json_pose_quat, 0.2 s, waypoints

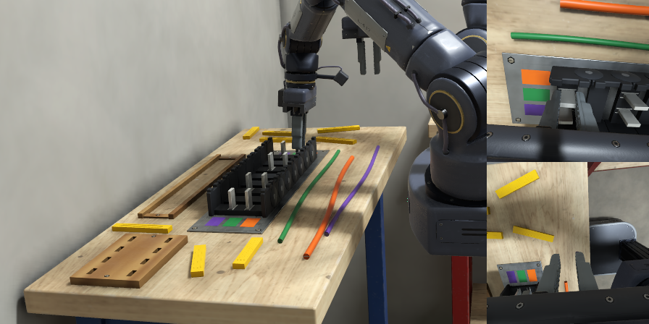R 297 -361 172, 0 0 -100, -100 2 0, 20. L 431 -186 44, 9 4 -100, 1 100 4, 19. Base. Camera 43 1360 421, 31 -92 -25, -95 -30 -8
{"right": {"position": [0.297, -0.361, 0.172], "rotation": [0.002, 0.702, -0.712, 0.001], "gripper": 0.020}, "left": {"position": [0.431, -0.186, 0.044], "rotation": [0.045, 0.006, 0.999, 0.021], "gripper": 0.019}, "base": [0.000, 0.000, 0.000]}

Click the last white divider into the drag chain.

{"right": {"position": [0.298, -0.361, 0.172], "rotation": [0.003, 0.702, -0.712, 0.000]}, "left": {"position": [0.434, -0.184, 0.032], "rotation": [0.000, 0.006, 1.000, 0.001], "gripper": 0.000}}
